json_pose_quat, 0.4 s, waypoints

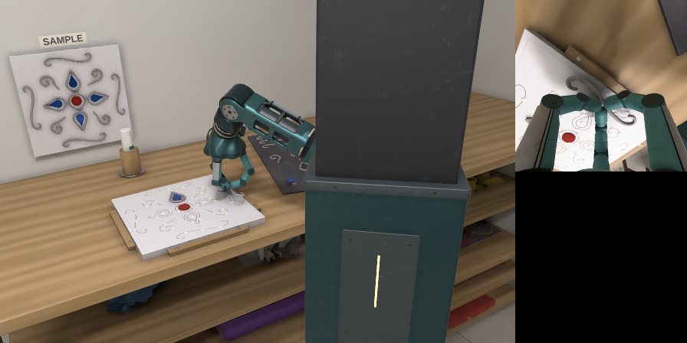R 177 350 31, 1 -1 -100, -65 -76 0, 4, tips 0 -9 135, 12 7 137, -7 4 136. Base. Camera -808 30 538, 89 22 -41, 22 -97 -4
{"arm": {"position": [0.177, 0.350, 0.031], "rotation": [0.002, 0.938, -0.347, 0.005], "gripper": 0.004, "thumb": [0.000, -0.009, 0.135], "index": [0.012, 0.007, 0.137], "middle": [-0.007, 0.004, 0.136]}, "base": [0.000, 0.000, 0.000]}

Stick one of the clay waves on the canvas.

{"arm": {"position": [0.171, 0.352, 0.023], "rotation": [0.003, 0.943, -0.332, -0.001], "gripper": 0.000, "thumb": [0.000, -0.007, 0.134], "index": [0.007, 0.004, 0.134], "middle": [-0.004, 0.002, 0.133]}}
